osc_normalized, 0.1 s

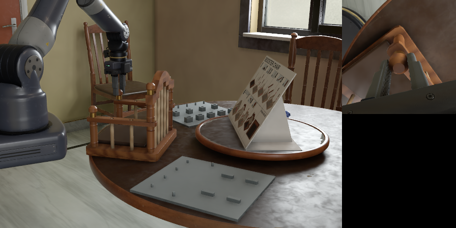R 463 324 167, 0 0 -100, 87 49 0, 27. Base. Camera -83 -1221 535, 43 86 -27, 90 -44 1

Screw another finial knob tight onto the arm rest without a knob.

[0.003, -0.002, 0.000, -0.001, -0.001, -0.318, 1.00, 0.000, 0.000, 0.000]
